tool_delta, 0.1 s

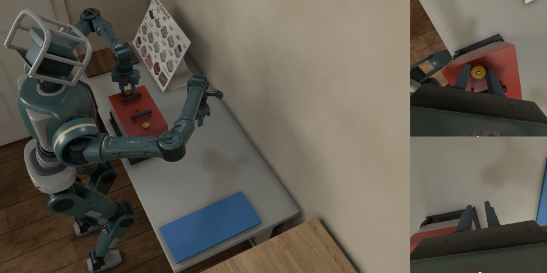R 12 1323 1157, 0 100 0, 46 0 -89, 28. L -294 1339 1329, -1 100 0, 99 1 -13, 37. Base. Camera 2319, 2 78 63, 100 -3 0

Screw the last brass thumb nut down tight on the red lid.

R500500500 L500500500500500490500 B500500500
